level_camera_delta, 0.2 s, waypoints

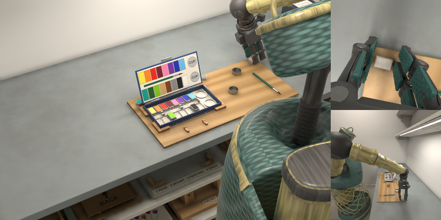R 329 1024 1548, 31 94 15, 42 0 -91, 38. Camera 1827, 0 64 77, 100 1 0

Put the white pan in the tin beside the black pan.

R499500500500500500482
